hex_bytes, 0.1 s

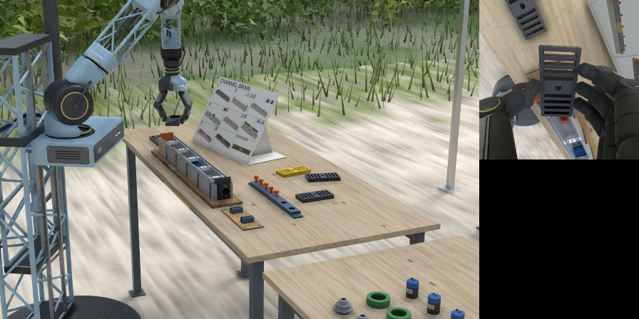R -268 780 3106, 1 100 2, 100 -1 -4, 51, tips 0 -39 176, 30 35 178, 0 35 178, -30 35 178. Base. Camera 925, 0 30 96, 100 0 0

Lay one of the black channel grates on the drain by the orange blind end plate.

6AB7CA80B8137F66B6C2C800800800800800800800800800800800800800800800
